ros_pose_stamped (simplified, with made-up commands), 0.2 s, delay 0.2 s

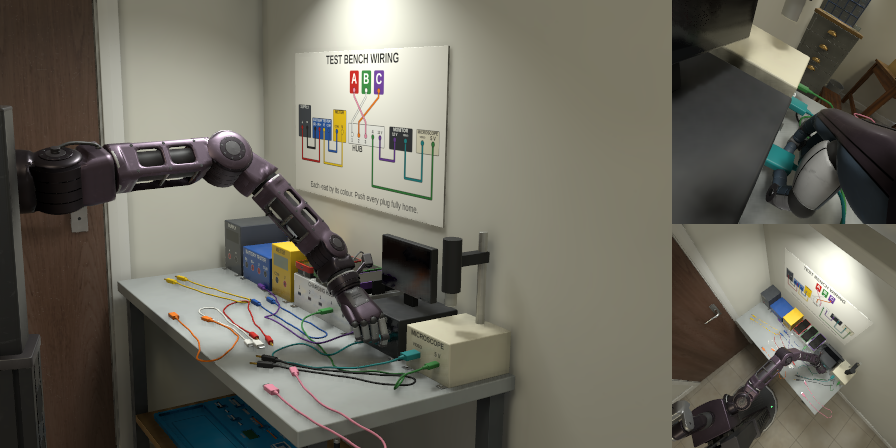R 39 -715 25, 5 -25 -97, -98 -22 0, 8, tips 14 25 90, 15 53 92, 5 38 52, -9 36 47, -19 36 43. Base. Camera -1281 -289 523, 95 -25 -19, -25 -97 0
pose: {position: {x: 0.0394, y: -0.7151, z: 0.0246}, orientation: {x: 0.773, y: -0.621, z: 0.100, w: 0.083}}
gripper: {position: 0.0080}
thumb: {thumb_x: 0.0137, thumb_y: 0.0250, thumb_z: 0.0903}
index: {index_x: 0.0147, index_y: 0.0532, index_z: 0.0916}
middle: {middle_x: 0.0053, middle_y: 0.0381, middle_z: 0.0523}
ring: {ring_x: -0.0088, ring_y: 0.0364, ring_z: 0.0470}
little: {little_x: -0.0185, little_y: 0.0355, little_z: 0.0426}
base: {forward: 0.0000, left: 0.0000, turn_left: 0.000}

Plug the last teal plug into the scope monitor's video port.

pose: {position: {x: 0.0401, y: -0.7168, z: 0.0242}, orientation: {x: 0.776, y: -0.618, z: 0.100, w: 0.082}}
gripper: {position: 0.0175}
thumb: {thumb_x: 0.0128, thumb_y: 0.0182, thumb_z: 0.0907}
index: {index_x: 0.0136, index_y: 0.0599, index_z: 0.0915}
middle: {middle_x: 0.0053, middle_y: 0.0366, middle_z: 0.0573}
ring: {ring_x: -0.0088, ring_y: 0.0349, ring_z: 0.0490}
little: {little_x: -0.0175, little_y: 0.0330, little_z: 0.0451}
base: {forward: 0.0000, left: 0.0001, turn_left: 0.000}
